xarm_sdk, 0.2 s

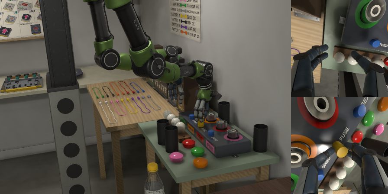R 490 1 92, -28 -24 -93, -71 -60 37, 23, tips 0 -20 145, 12 19 147, -12 20 147. L 456 228 128, 1 0 -100, 11 -99 0, 57, tips 0 37 146, 12 -36 146, -12 -36 147. Base. Camera -149 -1471 713, 24 92 -30, 96 -27 -6
right.set_servo_cartesian([490.3, 0.7, 92.3, 158.1, 0.0, -49.6])
right.set_gripper_position(152)
right.move_thumb(0.0, -20.2, 145.1)
right.move_index(11.5, 19.4, 146.7)
right.move_middle(-11.5, 19.6, 146.9)
left.set_servo_cartesian([455.7, 228.0, 127.6, 179.9, -0.3, 6.3])
left.set_gripper_position(381)
left.move_thumb(0.0, 37.5, 145.5)
left.move_index(11.5, -36.0, 146.4)
left.move_middle(-11.5, -36.4, 146.5)
base.move(0.0, 0.0, 0.0)

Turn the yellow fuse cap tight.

right.set_servo_cartesian([490.2, 0.7, 92.6, 158.0, 0.0, -49.6])
right.set_gripper_position(165)
right.move_thumb(0.0, -22.2, 145.1)
right.move_index(11.5, 20.7, 146.7)
right.move_middle(-11.5, 20.9, 147.0)
left.set_servo_cartesian([455.9, 228.0, 127.5, 180.0, -0.3, 6.3])
left.set_gripper_position(385)
left.move_thumb(0.0, 37.7, 145.6)
left.move_index(11.5, -36.4, 146.4)
left.move_middle(-11.5, -35.9, 146.5)
base.move(-0.2, 0.0, 0.0)
